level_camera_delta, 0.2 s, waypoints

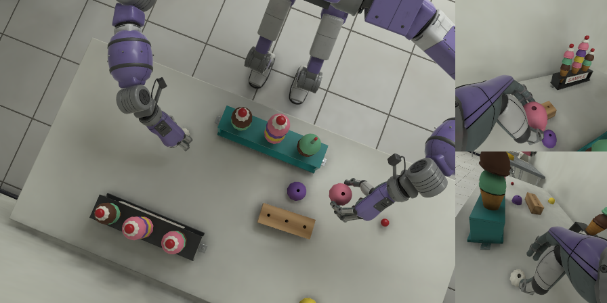R -146 1448 254, 14 99 10, 61 0 -79, 46, tips 15 16 124, 24 77 125, 6 77 125, -10 40 66. L 291 1279 61, -50 82 28, 48 0 88, 50, tips 15 -13 124, 24 -78 125, 6 -80 125, -10 -42 56. Base. Camera 2256, 0 99 13, 100 0 0

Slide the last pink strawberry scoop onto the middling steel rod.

R500500500500500500501t500500500i500500500m500500500r501500500 L482467542500520501485t501489499i500506500m500506499r500501501 B500500500
